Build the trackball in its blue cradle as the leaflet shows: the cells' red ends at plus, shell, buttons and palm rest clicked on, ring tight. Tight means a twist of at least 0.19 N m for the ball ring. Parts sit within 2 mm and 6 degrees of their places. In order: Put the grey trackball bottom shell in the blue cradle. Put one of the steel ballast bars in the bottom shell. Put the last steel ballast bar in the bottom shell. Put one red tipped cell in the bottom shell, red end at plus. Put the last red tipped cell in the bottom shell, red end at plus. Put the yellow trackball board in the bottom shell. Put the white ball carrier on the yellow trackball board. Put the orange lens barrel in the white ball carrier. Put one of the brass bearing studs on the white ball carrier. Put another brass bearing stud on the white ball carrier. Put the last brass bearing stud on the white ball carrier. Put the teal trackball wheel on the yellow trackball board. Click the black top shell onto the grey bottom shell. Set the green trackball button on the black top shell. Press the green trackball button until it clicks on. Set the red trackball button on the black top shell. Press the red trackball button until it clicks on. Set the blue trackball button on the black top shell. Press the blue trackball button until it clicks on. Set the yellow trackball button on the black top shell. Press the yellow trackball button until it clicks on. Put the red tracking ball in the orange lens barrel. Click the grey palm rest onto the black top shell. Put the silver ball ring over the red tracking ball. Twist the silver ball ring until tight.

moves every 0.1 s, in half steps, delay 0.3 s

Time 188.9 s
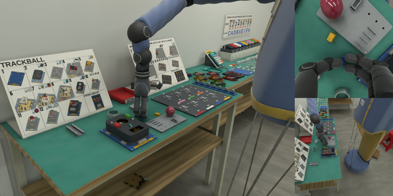C522 R500621492501600500484500401004t500486658i515512659m485512660e553493575

R500504498t500502499
R502502499t500501500i500499500m500499500
Rt500499500i500501500m500501500
Rt500498500i500502500m500502500
Rt500496500i500504500m500504500
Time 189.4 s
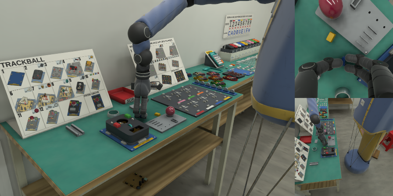C522 R500622492500600500484500401004t500486658i515512659m485512660e553494575

Rt500492500i500508500m500509500
hold
Rm500505500
hold
hold
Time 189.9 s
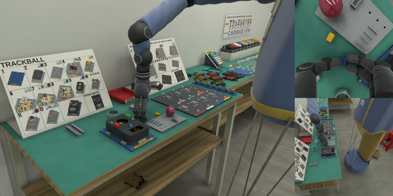C522 R500622492500600500484500401016t500480658i515518659m485518660e553494575

R499498496
R500498494i500501501
R499498489
R499498487
R499496489
R501496490
